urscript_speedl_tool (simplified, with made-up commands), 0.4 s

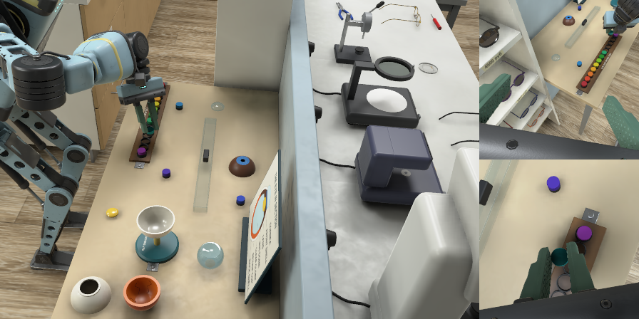R -174 849 1045, 25 87 -43, -87 0 -50, 20. L -213 580 1514, 46 58 -67, -89 27 -37, 110. Base. Camera 1781, 5 67 74, 100 -7 0

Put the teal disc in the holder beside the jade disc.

right: speedl(in_tool([-0.125, -0.043, -0.046, -0.19, 0.00, 0.31]), a=5)
right: rq_move(228)
left: speedl(in_tool([0.000, 0.000, 0.000, 0.00, 0.00, 0.00]), a=5)
left: rq_move(0)
set_base([0.000, 0.000, 0.000])
